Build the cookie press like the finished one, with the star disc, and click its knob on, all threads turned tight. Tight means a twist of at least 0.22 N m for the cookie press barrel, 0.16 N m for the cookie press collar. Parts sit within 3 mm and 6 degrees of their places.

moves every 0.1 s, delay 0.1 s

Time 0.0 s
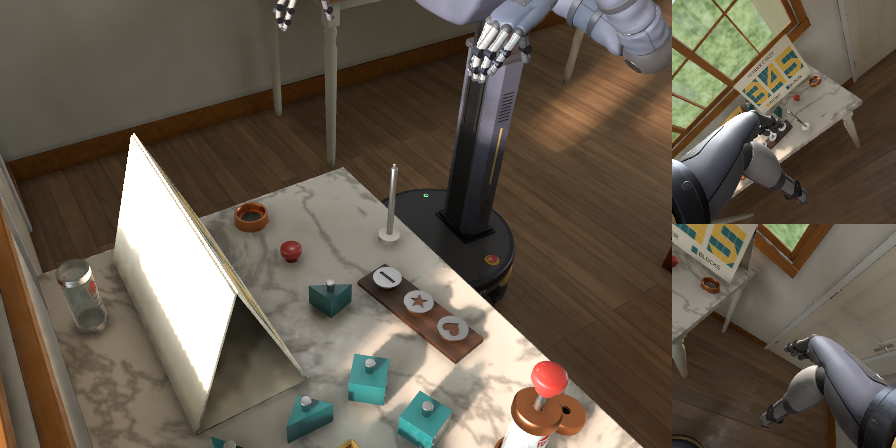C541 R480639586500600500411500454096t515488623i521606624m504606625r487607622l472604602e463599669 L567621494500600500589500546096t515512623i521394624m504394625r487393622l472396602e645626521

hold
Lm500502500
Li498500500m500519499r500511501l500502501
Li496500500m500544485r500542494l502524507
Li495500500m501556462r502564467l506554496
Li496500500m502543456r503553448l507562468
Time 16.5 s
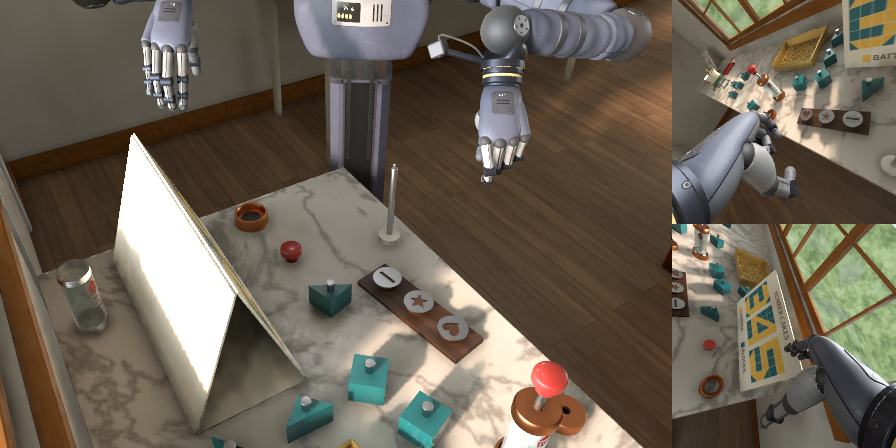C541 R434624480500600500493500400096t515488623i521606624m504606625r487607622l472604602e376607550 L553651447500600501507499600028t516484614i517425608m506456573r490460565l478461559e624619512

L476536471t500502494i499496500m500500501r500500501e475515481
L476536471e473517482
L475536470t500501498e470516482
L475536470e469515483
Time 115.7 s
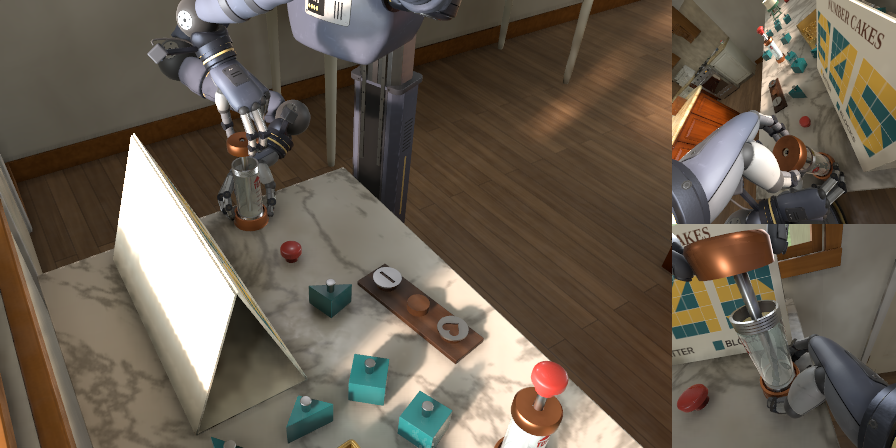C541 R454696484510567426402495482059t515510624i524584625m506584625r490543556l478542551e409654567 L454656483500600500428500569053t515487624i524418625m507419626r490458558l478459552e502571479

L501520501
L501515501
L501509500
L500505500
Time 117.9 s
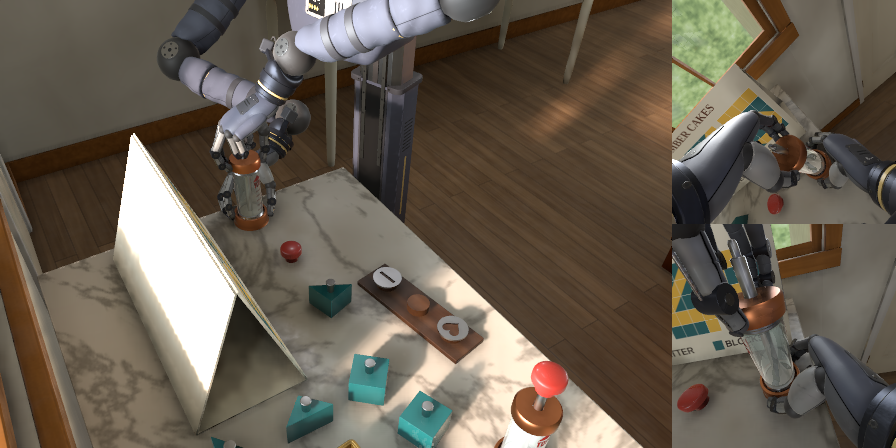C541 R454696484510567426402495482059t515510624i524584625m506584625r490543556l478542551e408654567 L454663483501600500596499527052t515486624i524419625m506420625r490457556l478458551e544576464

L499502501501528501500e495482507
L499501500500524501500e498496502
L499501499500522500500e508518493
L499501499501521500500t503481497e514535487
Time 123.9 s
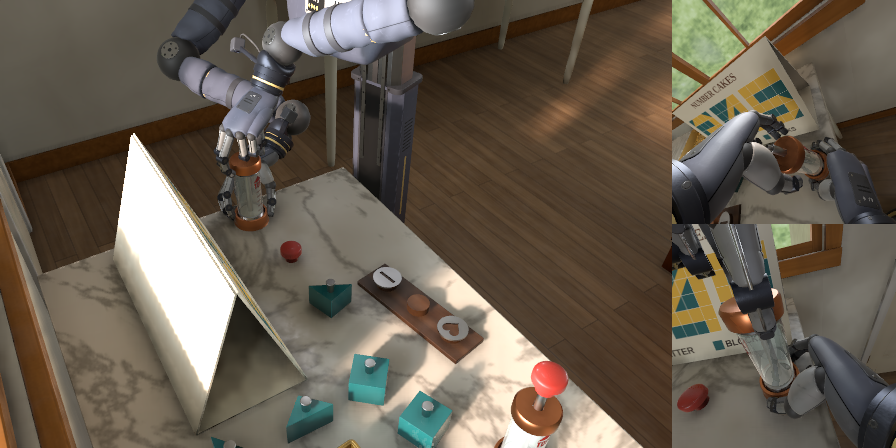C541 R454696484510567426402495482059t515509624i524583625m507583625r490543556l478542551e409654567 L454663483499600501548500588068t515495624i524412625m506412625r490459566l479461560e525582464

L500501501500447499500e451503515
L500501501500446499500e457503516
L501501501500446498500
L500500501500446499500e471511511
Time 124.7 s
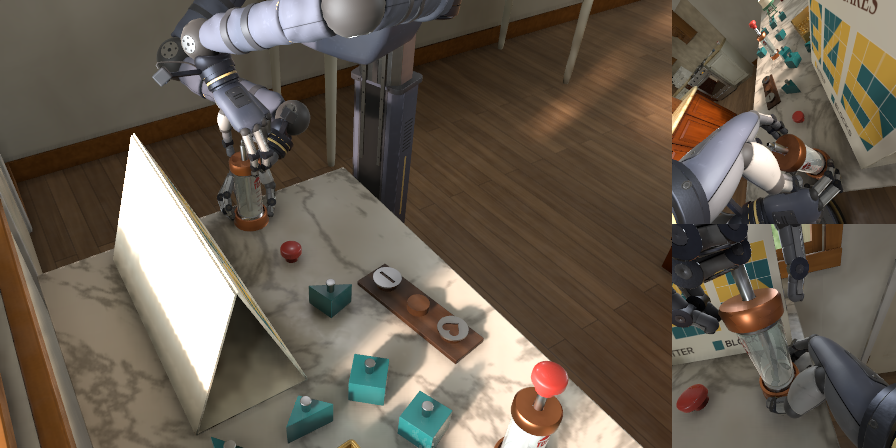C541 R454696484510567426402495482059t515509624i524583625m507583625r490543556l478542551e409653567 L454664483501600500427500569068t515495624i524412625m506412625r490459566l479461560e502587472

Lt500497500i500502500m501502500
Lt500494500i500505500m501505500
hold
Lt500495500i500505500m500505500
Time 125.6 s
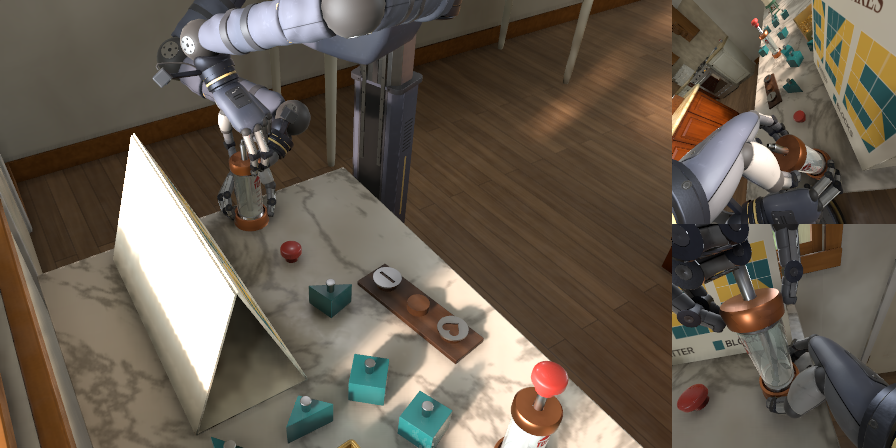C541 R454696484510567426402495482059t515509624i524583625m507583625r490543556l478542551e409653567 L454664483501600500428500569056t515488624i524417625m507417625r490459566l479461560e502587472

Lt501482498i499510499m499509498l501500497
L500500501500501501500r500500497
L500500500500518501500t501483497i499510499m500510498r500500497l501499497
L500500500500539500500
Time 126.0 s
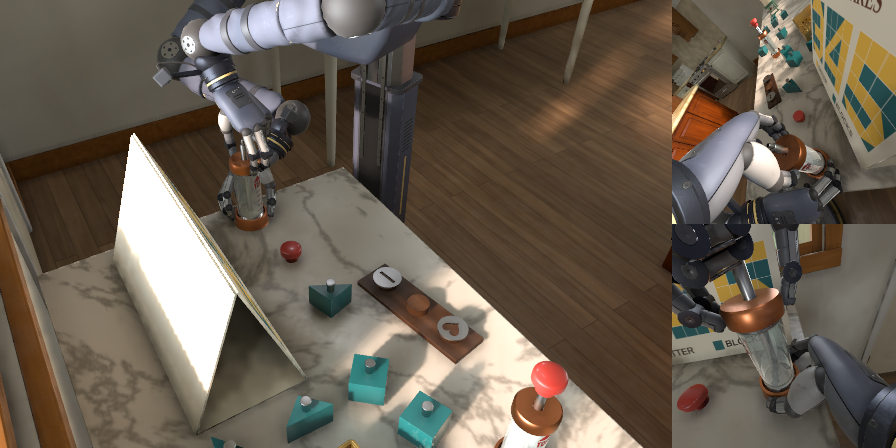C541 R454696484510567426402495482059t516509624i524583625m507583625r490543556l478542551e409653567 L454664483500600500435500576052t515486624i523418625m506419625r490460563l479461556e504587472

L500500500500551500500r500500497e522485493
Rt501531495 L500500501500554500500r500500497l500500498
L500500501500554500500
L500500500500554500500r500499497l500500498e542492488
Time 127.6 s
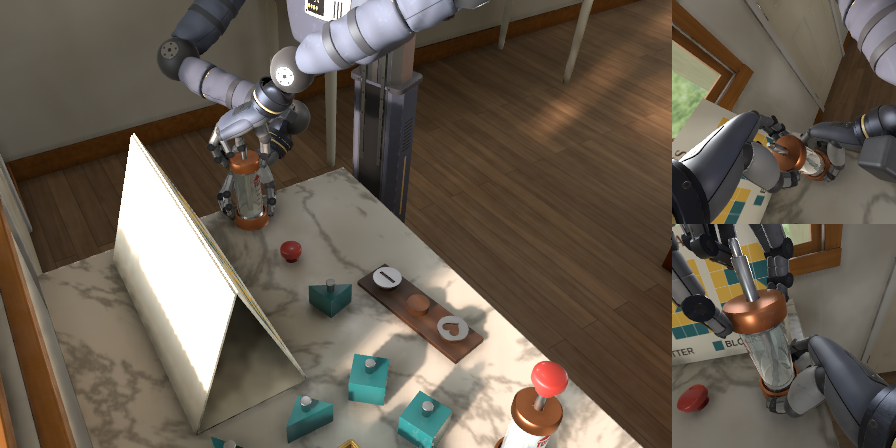C541 R454696484510567426402495482059t515509624i524583625m507583625r490543556l478542551e408654567 L454664483501600500598499478052t515487624i523419625m506420625r490457556l478458551e545577464

L500500500500521501500
L500500500500527501500
L500500501500535500500
L500500501500541500500
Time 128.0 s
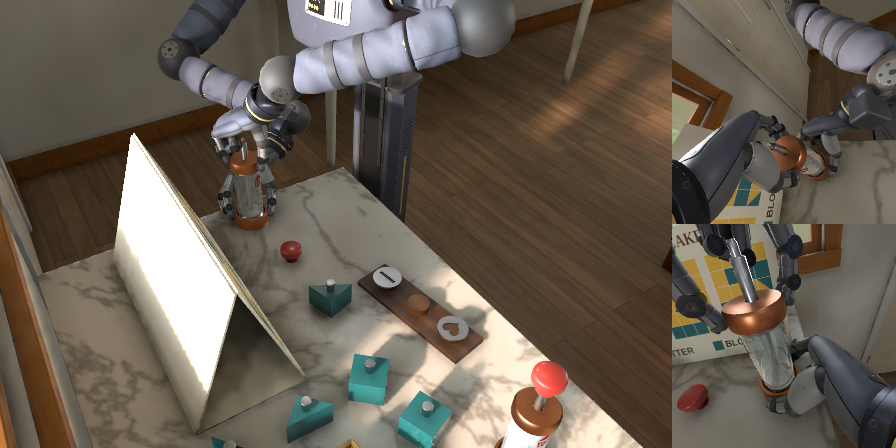C541 R454696484510567426402495482059t515509624i524583625m507583625r490543556l478542551e409653567 L454664483501600500582499442052t515487624i523419625m506420625r490457556l478458551e547593460

L499500501500547500500
L499500501500552500500e461517500
L499500501500554500500
L499500501500555500500e452507507
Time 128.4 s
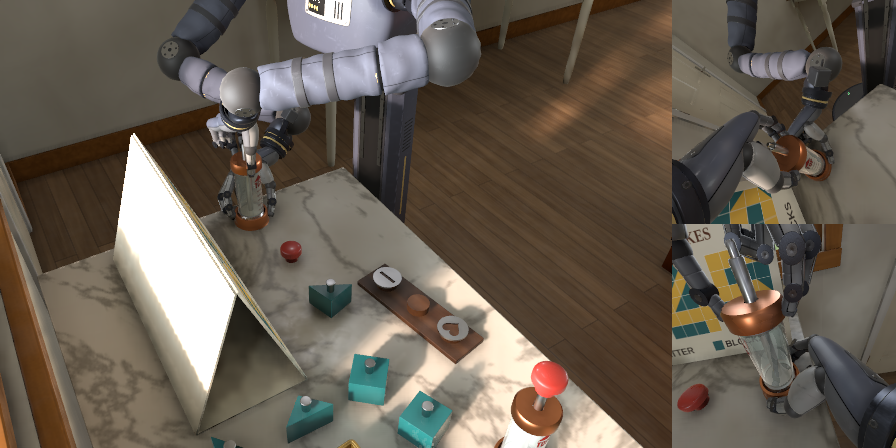C541 R454696484510567426402495482059t515509624i524583625m507583625r490543556l478542551e409653567 L454664483500600500522500402052t515487624i523419625m506420625r490457556l478458551e532601460

L500500501500555500500
L500500501500554500500t500481498m501507499e452499513
L500500500500554499500
L500500500499555499500e461494516
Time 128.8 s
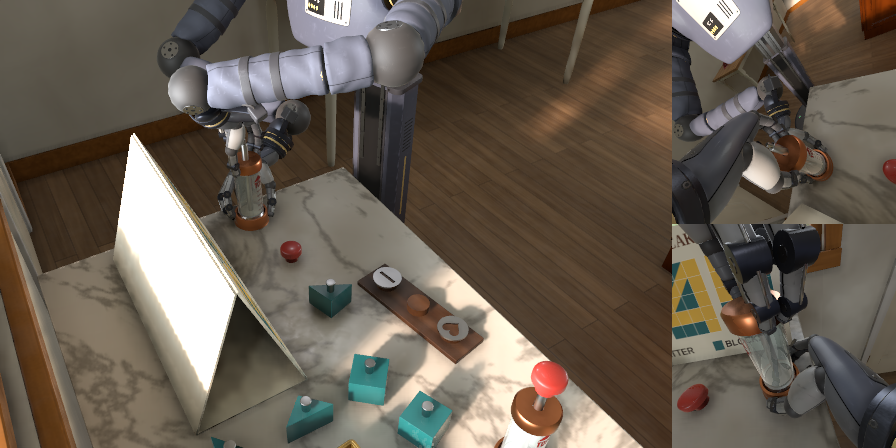C541 R454696484510567426402495482059t515509624i524583625m507583625r490543556l478542551e409654567 L454664483499600501445501416052t515487624i524419625m507420625r490457556l478458551e513602465

L500500500499555500500
L500500500499555500500e475485514
L500500500498555500500e480479513
L500500499498549500500
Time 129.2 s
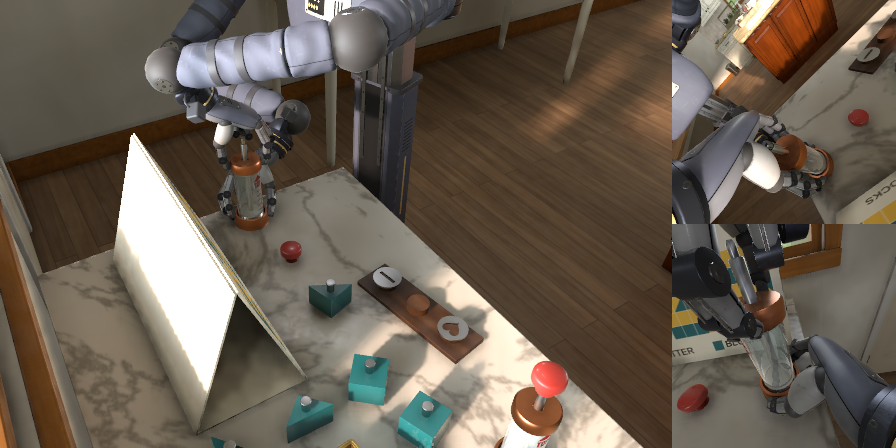C541 R454696484510567426402495482059t515509624i524583625m507583625r490543556l478542551e409653567 L454664484499600501402500481052t515486624i524419625m507420625r490457556l478458551e502597470

L500500499499530499500e494491505
hold
L500500499499502500500
hold
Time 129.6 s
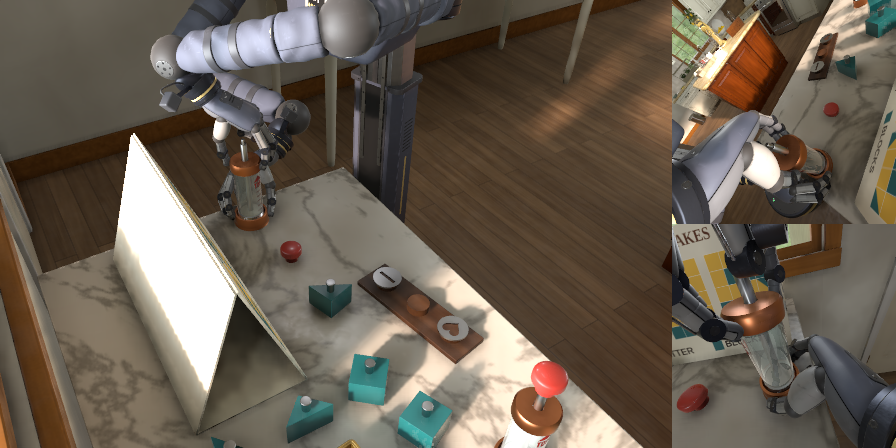C541 R454696484510567426402495482059t515509624i524583625m507583625r490543556l478542551e408654567 L454664483500600501400500508052t515486624i524419625m507420625r490457556l478458551e501595472

Lt500487499i499506500m500506499
Lt500496500i500502500m500502500
L500500500499499500500t500501500i500499500m500499500
L500500500500497500500t500502500i500498500m500498500
L500500500500490500500t500503500i500497500m500497500
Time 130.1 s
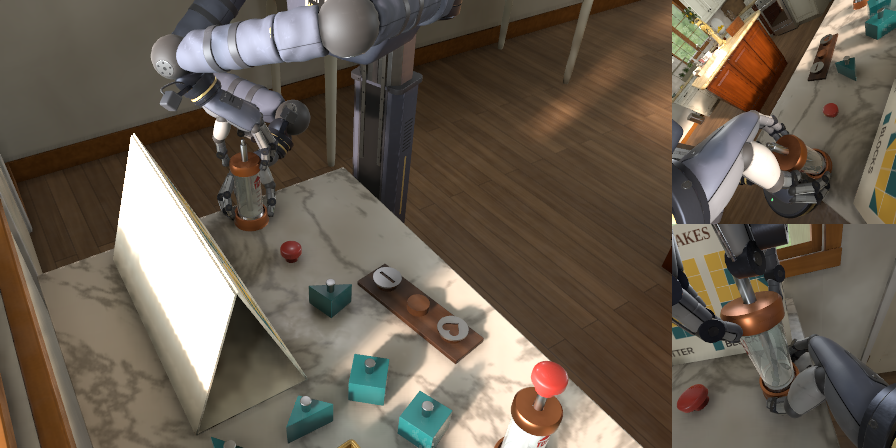C541 R454696484510567426402495482059t515509624i524583625m507583625r490543556l478542551e409653567 L454664483500600500400500506056t515488625i524417626m507418626r490457556l478458551e501595472

L500500500500472500500t500505500i500496500m500496500e504505497
L500500500500456500500t500507500i500494500m500494500r500501502l500501501
L501500500500448500500t500505500i500496500r500502506l501502505e516508490
L501500499500446500500r500502504l501502504
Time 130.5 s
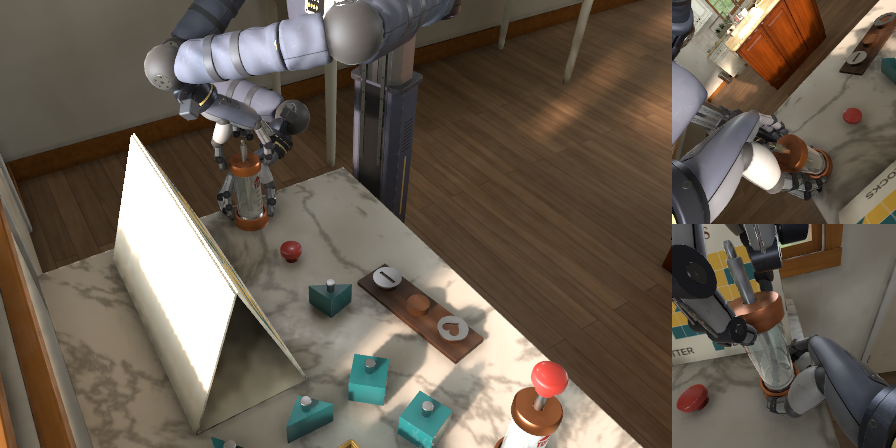C541 R454696484510567426402495482059t515509624i524583625m507583625r490543556l478542551e408653567 L453664483500600500412500452067t515494625i524411626m507412626r490458558l478460552e504598469

L501500499500446500500m499499500r500502506l501502504e530502486
L501500500500446500500r500501505l501501505
L501499500500446500500r500501505
L501500500500447501500r500500502e545497487
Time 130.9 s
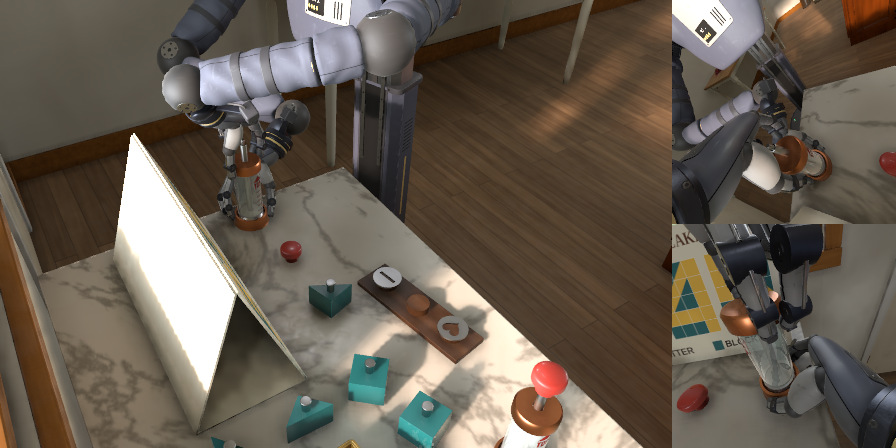C541 R454696484510567426402495482059t515509624i524583625m507583625r490543556l478542551e408654567 L454664483501600500474500403069t515495625i524411626m506411626r490460565l479462559e519599463

L501500500500447501500r500500501
L500499501500446500500r500500501e548490493
L500499501500446500500
L501499501499448501500e540481500
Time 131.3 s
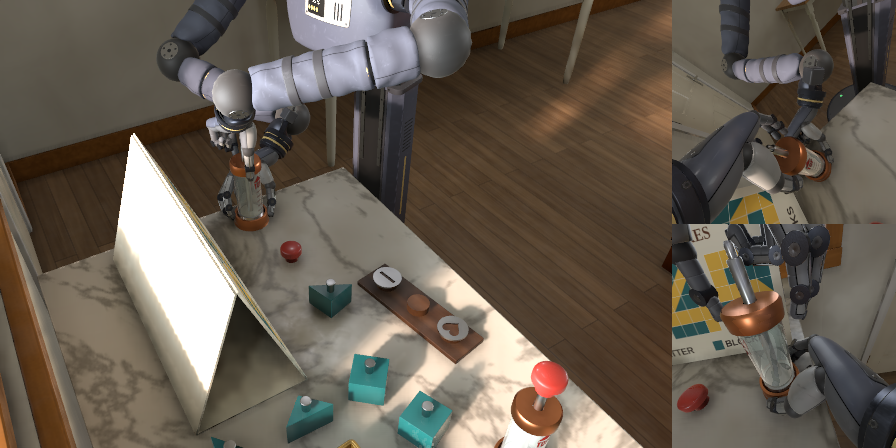C541 R454696484510567426402495482059t515509624i524583625m507583625r490543556l478542551e408654567 L453664483501600500551499414069t515495625i524411626m506411626r490460566l479461559e538595460

L501500501499453501500
L500499501500458501500e516466507
L500500501500464501500
L499499501500475501500
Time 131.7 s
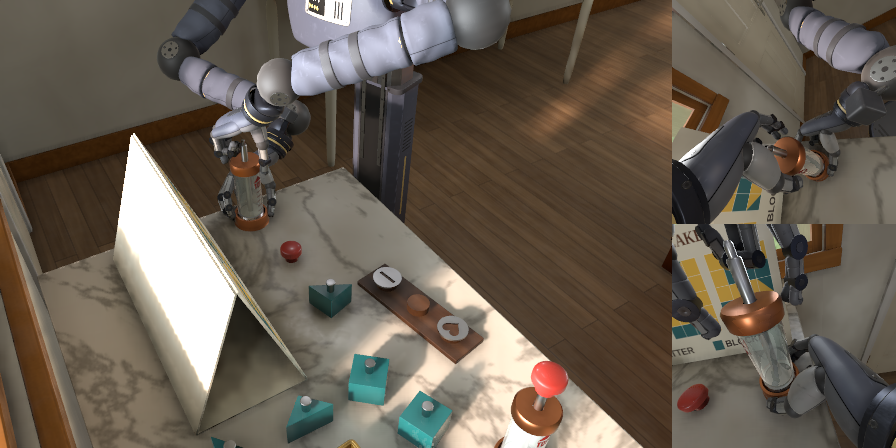C541 R454696484510567426402495482059t515509624i524583625m507583625r490543556l478542551e408654567 L454664483500600500592500461069t515495625i524411626m506411626r490460566l479461559e546582462

L499499501500483500500
L500500500500485500500e482464515
L500500500500485500500e480464517
L501500501500485499500e485475513
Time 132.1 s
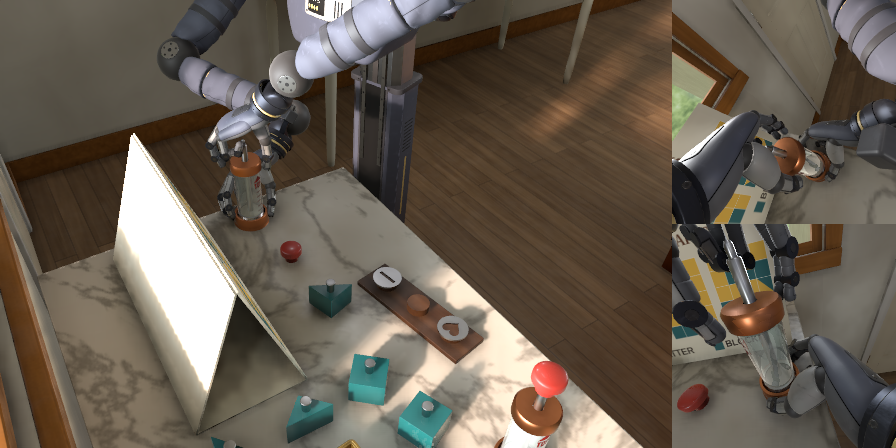C541 R454696484510567426402495482059t515509624i524583625m507583625r490543556l478542551e408654567 L454664483500600500599500484069t515495625i524411626m506411626r490460566l479461559e539568468

L501500502500486499500e495492505
L500500501500484500500
L500500500500475500500e520538481
L500500499500465500500e518550478
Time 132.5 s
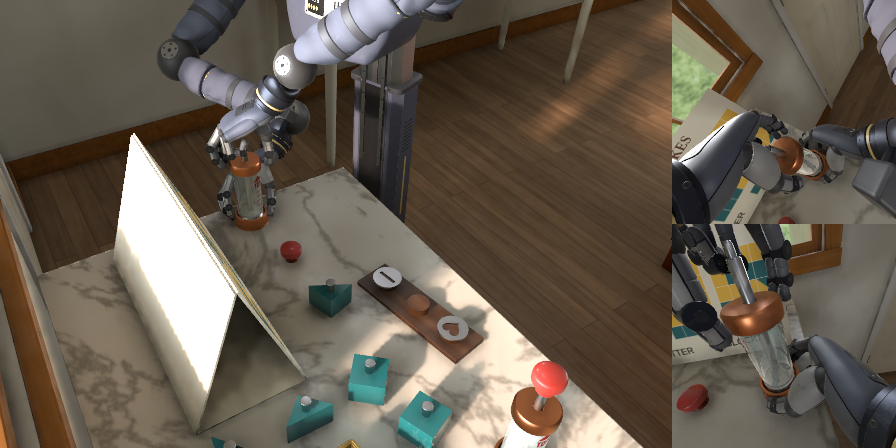C541 R454696484510567426402495482059t515509624i524583625m507583625r490543556l478542551e408654567 L454665484501600500599499510069t515495625i524411626m506411626r490460566l479461559e542572466

L500499497500458501500
L499499498499452501500
L498499500499448500500
L499500501500446499500e451502505
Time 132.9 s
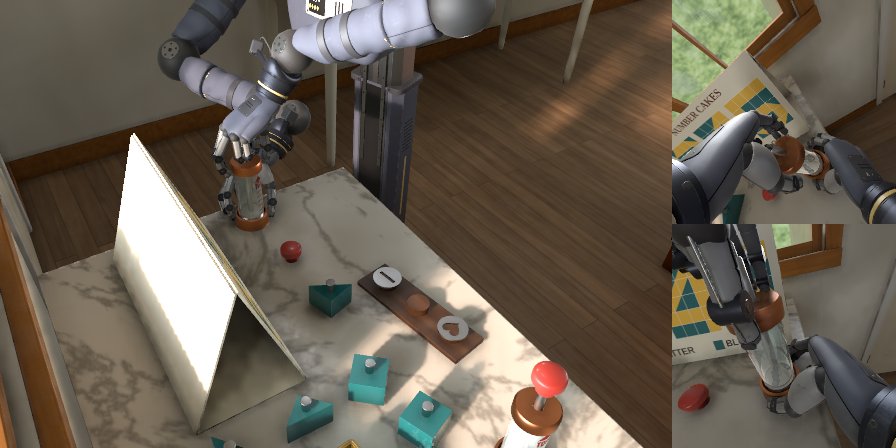C541 R454696484510567426402495482059t515509624i524583625m507583625r490543556l478542551e408654567 L454664483500600500570500571069t515495625i524411626m506411626r490460566l479461559e535583462

L500500501500446499500
L500500500499446499500e448504512
L500501500500446499500e452502515
L500501501500446499500e459502515
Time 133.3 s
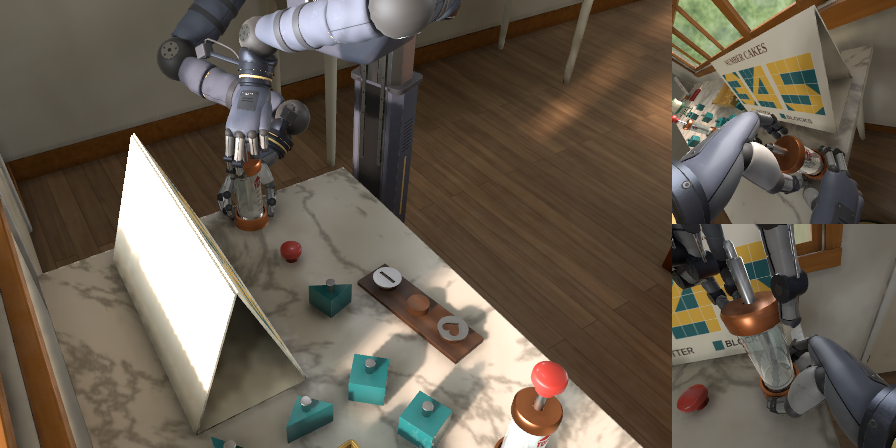C541 R454696484510567426402495482059t515509624i524583625m507583625r490543556l478542551e408654567 L454664483499600500498499600069t515495625i524411626m506411626r490460566l479461559e515584467

L500500501500454499500
L501500501500474499500
hold
hold
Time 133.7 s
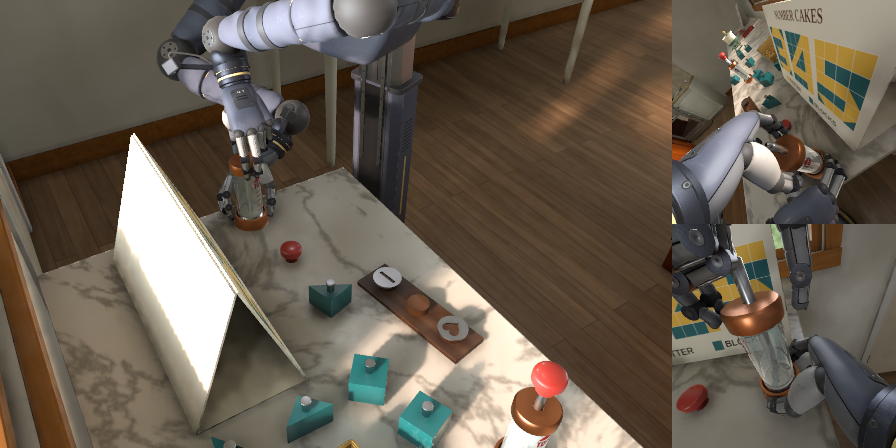C541 R454696484510567426402495482059t515509624i524583625m507583625r490543556l478542551e408654567 L454664483500600500457500590069t515495625i524411626m506411626r490460566l479461559e507586470

hold
Lt500496500i500504500m500505500
hold
Li500504500m500505500
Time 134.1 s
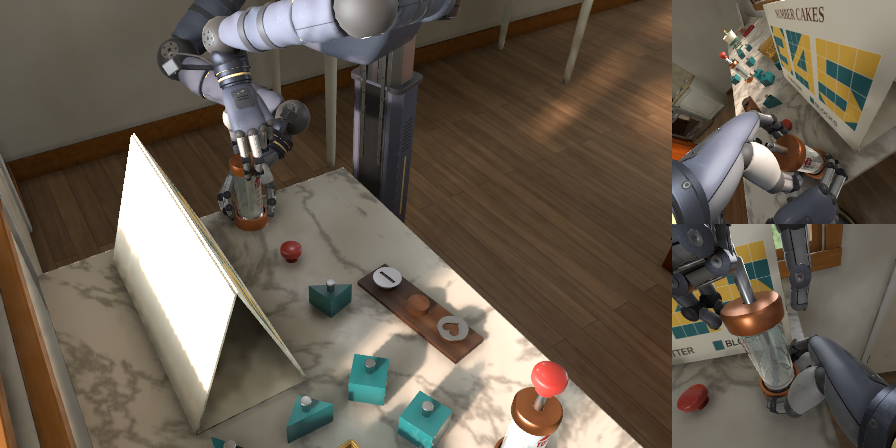C541 R454696484510567426402495482059t515509624i524583625m507583625r490543556l478542551e408654567 L454664483500600500457500590063t515493625i524414626m506415626r490460566l479461559e507586470

Lt500496500i500504500m500505500
Li500504500m500505500
Lt500496500i500504500m500500499
Lt500496500i500505500
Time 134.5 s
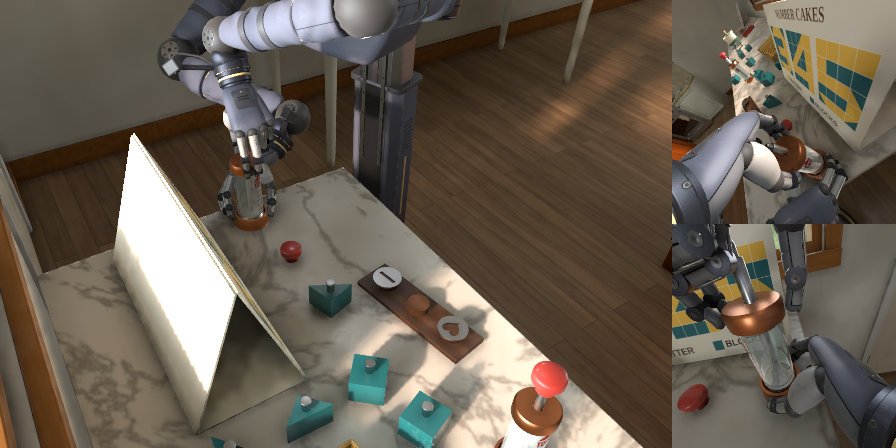C541 R454696484510567426402495482059t515509624i524583625m507583625r490543556l478542551e408654567 L454664483500600500457500590056t515489625i524418626m506417625r490460566l479461559e507586470

Li499500500
Lt500501500
Lt500492499i499505499m500505499r500500499l500499499
Rt502531495i499484498m499487498 Lt501481497i499511499m500511499r500500497l500500498
Lt502471494i499516498m500515497l501500497
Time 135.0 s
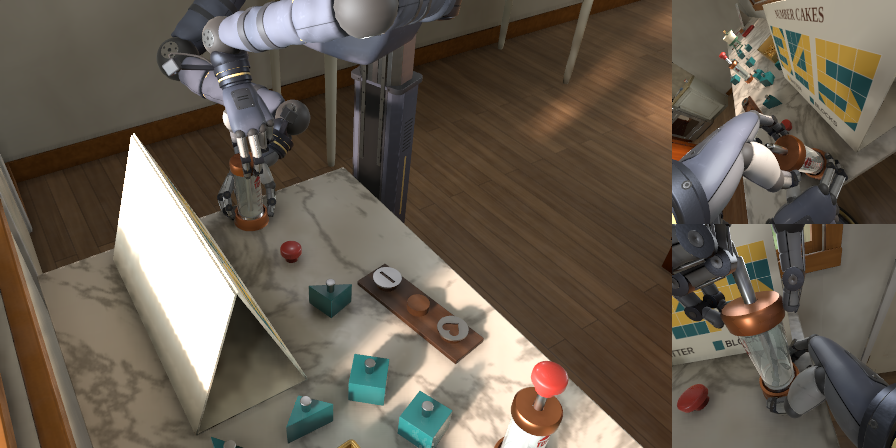C541 R454696484510567426402495482059t515509624i524583625m507583625r490543556l478542551e408654567 L454664483500600500457500590053t515486624i523418625m506418625r490460565l479461559e507586470

L500500501500508500500r500500497l501500497
L500500500500528500500t502471494i499517498m500515497r500500497e514491496
L500500500500545500500l501499497
L500500501500551500500r500500497
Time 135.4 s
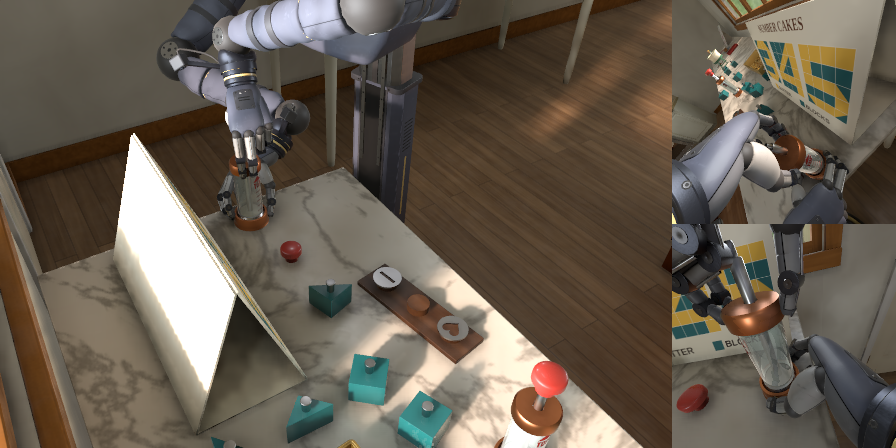C541 R454696484510567426402495482059t515509624i524583625m506583625r490543556l478542551e408654567 L454664483500600500492500600051t516485624i524420625m506419625r490460561l479461555e513584468

L500500501500552500500t501471493l500500498e542492488
L500500500500553500500r500499497l500500498
L500500501501553500500e550497491
L500501501501552501500
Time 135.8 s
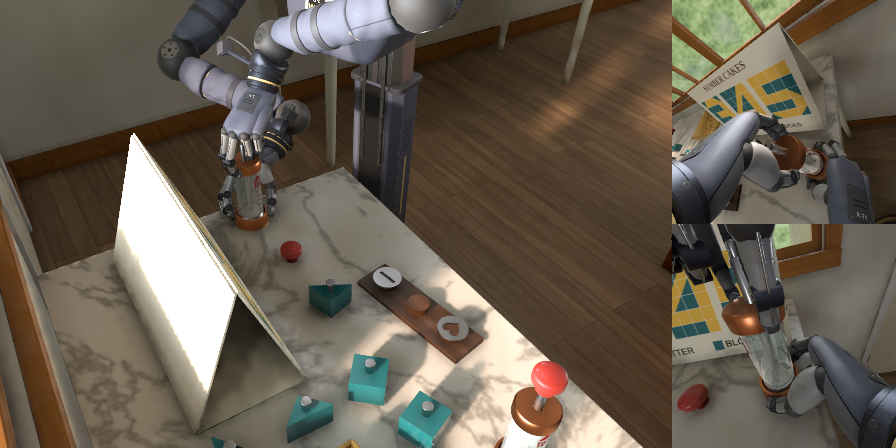C541 R454696484510567426402495482059t515509625i524583625m506583625r490543556l478542551e408654567 L454664483501600500564499576051t515486624i524420626m506419625r490459558l479460553e532581463

L500500501500551501500t503471493r500499498l500499499e543498497
L500501501500547500500
L499501501501543500500e511480507
L499500501501535500500
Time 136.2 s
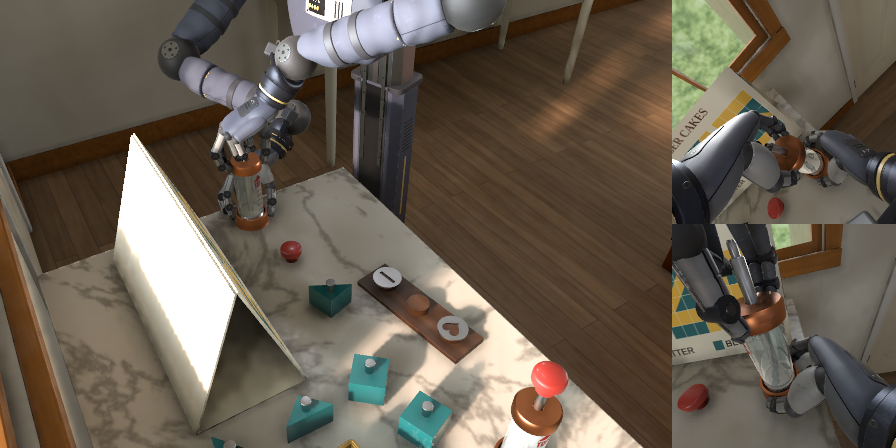C541 R454696484510567426402495482059t515509625i524583625m506583625r490543556l478542551e408654567 L454665483501600500599499517051t515486624i524420626m506419625r490458557l479459552e544577464

L499500501500526500500r499499499l500499499
L499500500500521501500
L499500499500519501500e507515494
L499501500500519500500
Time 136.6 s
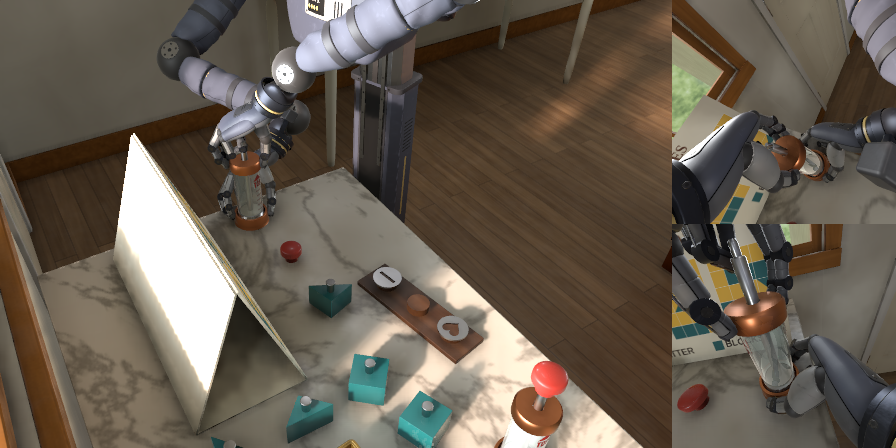C541 R454696484510567426402495482059t515509625i524583625m506583625r490543556l478542551e409654567 L454664483500600500599500483051t516486624i524420626m506420625r490458556l478458551e544575465

L500501500500523500500
L500500500500529500500
L500500501501533500500
L500500501501537500500
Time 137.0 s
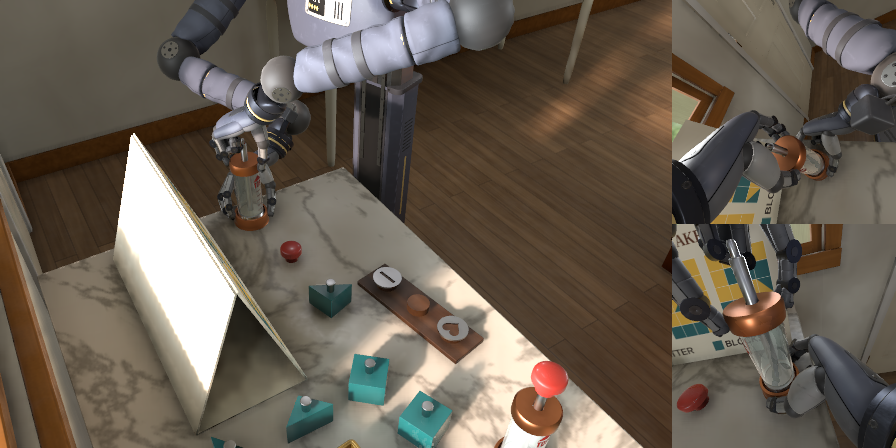C541 R454696484510567426402495482059t515509625i524583625m506583625r490543556l478542551e408654567 L454665483501600500584499446051t516486624i524420626m506420625r489458556l478458551e547591460

L500501500500544501500
L499501501500550501500e466519499
L499500501500553500500
L499500501500553500500e452509505
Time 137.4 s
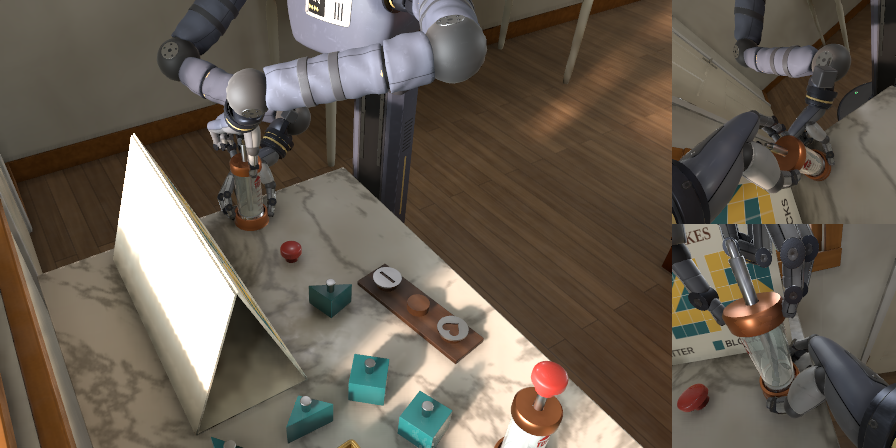C541 R454696484510567426402495482059t515509624i524583625m506583625r490543556l478542551e408654567 L454665483500600500530500405051t516486624i524420626m506420625r489458556l478458551e534600460

L499501501500553500500
L500500501500551500500e454501511
L500500501500546499500
L500500501499541499500
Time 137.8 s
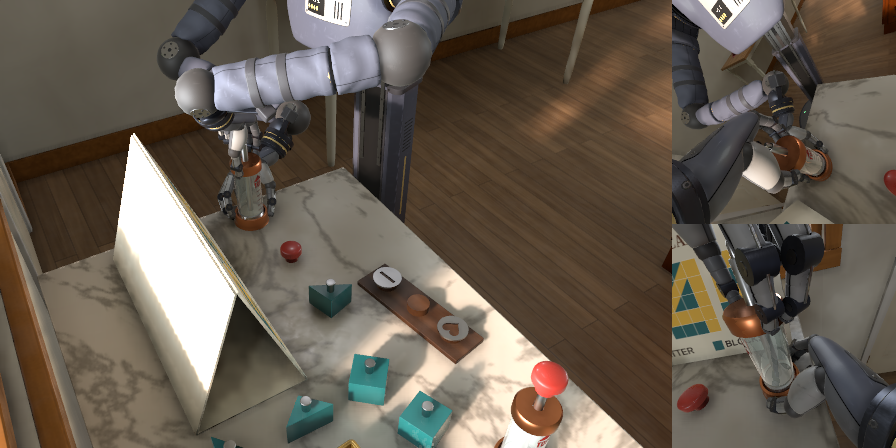C541 R454696484510567426402495482059t515509624i524583625m506583625r490543556l478542551e409654567 L454665483500600501459501409051t516486624i524420626m506420625r489458556l478458551e516602464

Rt500531495 L500500500499537500500e473496511
L500500500499532500500
L500500500499528499500t498470494m500512497r500499500
L500500500499521499500
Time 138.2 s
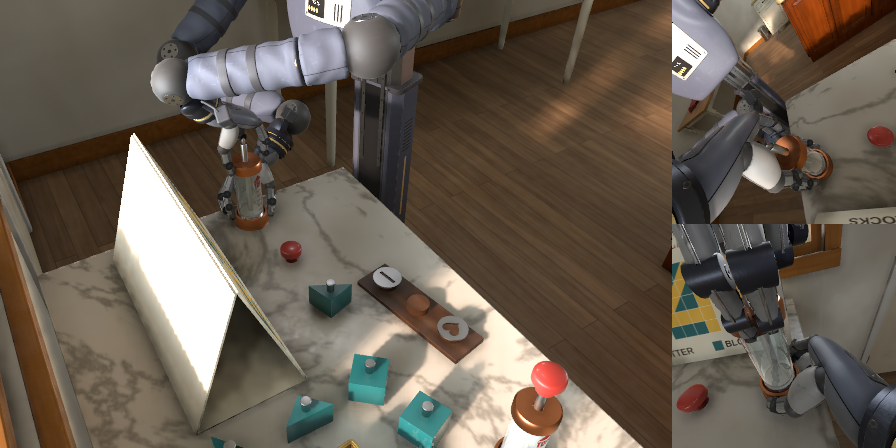C541 R454696484510567426402495482059t515509625i524583625m506583625r490543556l478542551e408654566 L454665483500600501422500438051t520486624i524420626m506421625r490458556l478458551e507601468

L501500499499511500500
L501500499499504500500t495470494
hold
hold
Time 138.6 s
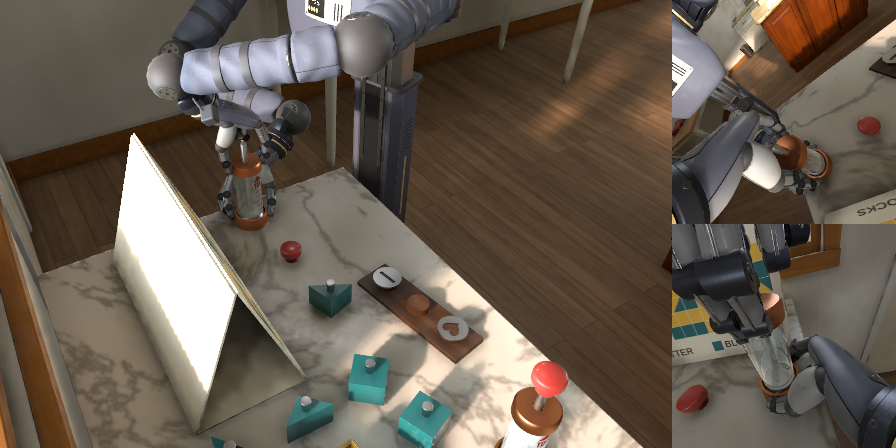C541 R454696484509567426402495483059t515509625i524583625m506583625r490543556l478542551e408654566 L454665483500600500416500445051t520487625i523420626m506421625r490457556l478458551e506601468

L500500500500507499500t494470493
L500500501500513500500
L500500501500510500500
Lt493470493m501512497
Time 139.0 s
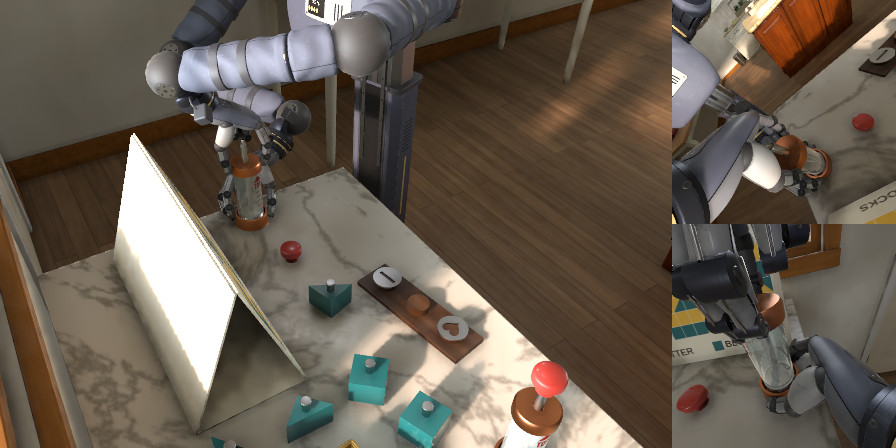C541 R454696484509567426402495483059t516509625i524583625m506583625r490543556l478542551e409654566 L454665483500600500411500455051t519486625i523420626m506421625r490457556l478458551e505601469

hold
hold
Lt496485498i500508499m500506499
Lt501500500i500500501m499500500
Rt498531494m501488498 Lt500501500i500498500m500499500
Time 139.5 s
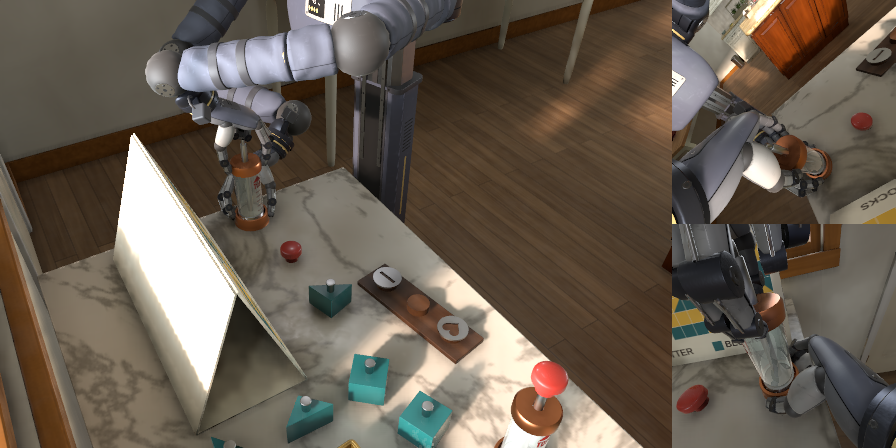C541 R454696484509567426402495483059t516509625i524583625m506582625r490543556l478542551e409655566 L454665483500600500411500455052t519487625i523420626m506420625r490457556l478458551e505601469

Lt499502500i500497500m500497500
Lt498503500i500497500m500496500
L500500500500501500500t498508500i500493500m500492500r500501502l500501501
Lt497510500i500492500m500492500r500500504l501503503
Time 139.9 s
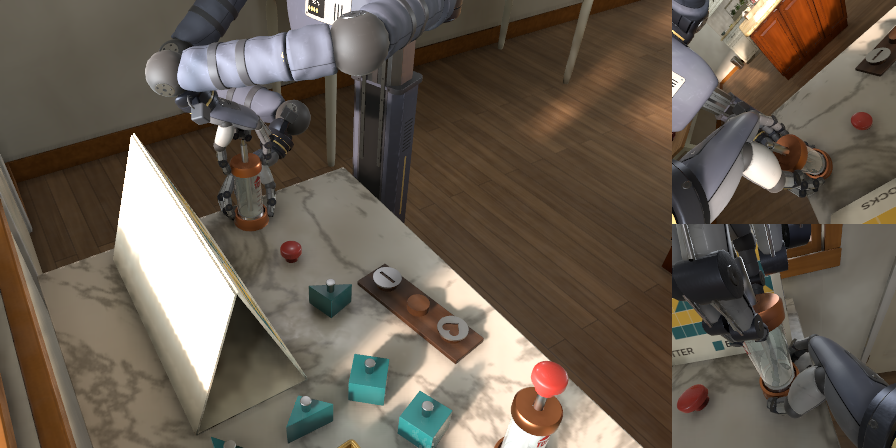C541 R454696484510567426402495482059t514509624i524583625m507583625r490543556l478542551e408654566 L454665483500600500410500456059t519490625i524416626m506417625r490457556l478458551e504601469

Lt497507500i500494499r500501505l501502505
Lt497502500m501497500r500501503
Lr500503504
Lr500502504l500499503
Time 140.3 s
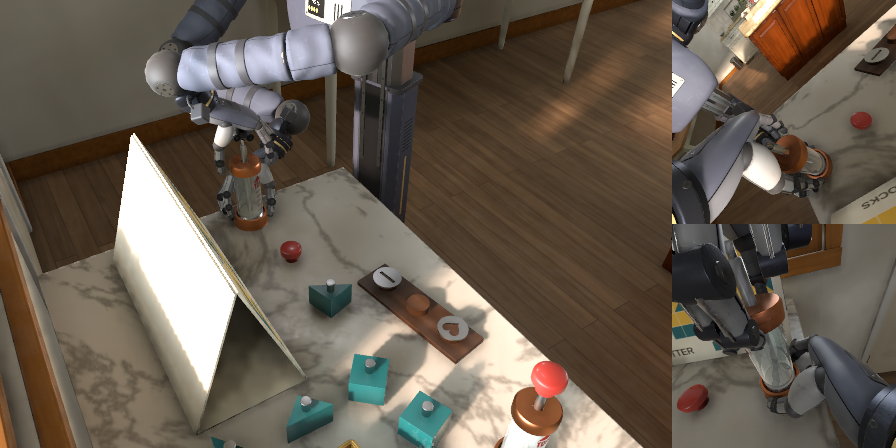C541 R454696484510567426402495482059t514510624i524583625m507583625r490543556l478542551e408654566 L454665483500600500410500456073t516498625i524409625m506410625r490458561l479461555e504601469

hold
L500492500l500500503
Rt501530495 L500480500r500500502e500481502
L502468499500499500500e502470503
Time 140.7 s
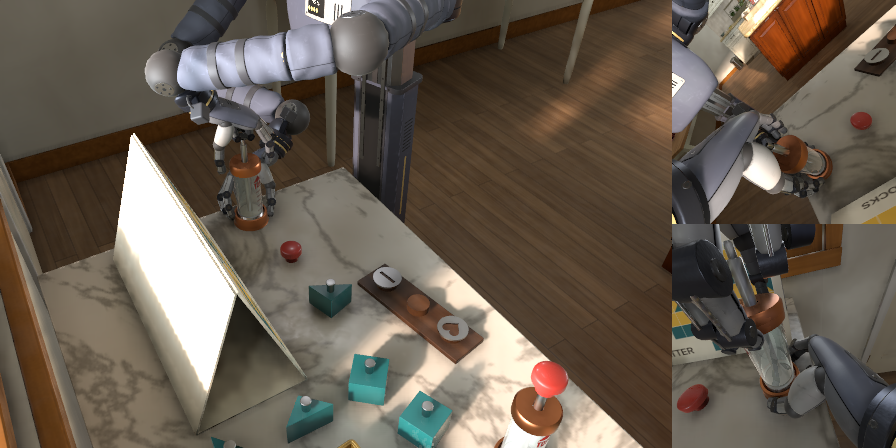C541 R454696484510567426402495482059t514510624i524583625m507583625r490543556l478542551e408654566 L453663483500600500410500456073t515497625i524409625m507409625r490460565l478460558e505597469

L504459496500497500500e508472501
L508465490500489500500e515483496
L513484484500477500500e521493491
L515501481500469499500
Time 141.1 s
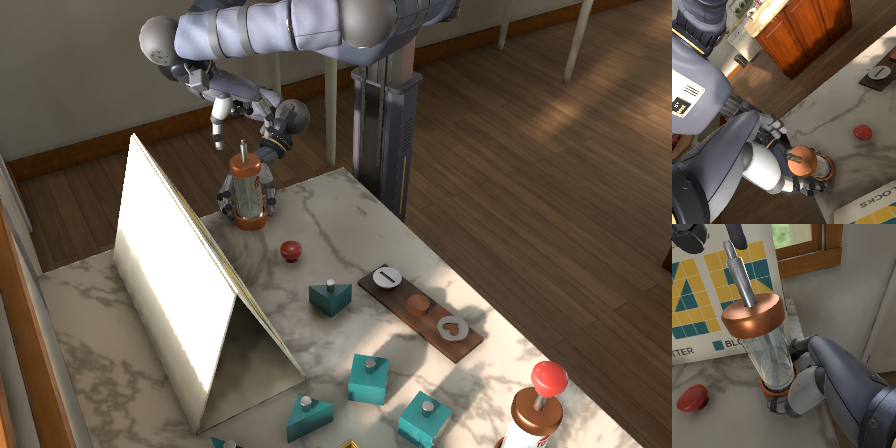C541 R454696484510567426402495482059t514510624i524583625m507583625r490543556l478542551e408654566 L456648480500600500416500446073t515497625i524409625m507409625r490460566l478461559e511589468

L512507483500467500500
L510507487500467500500
L509507489500468500500
Rt502531495i498484498 L509507489500468500500
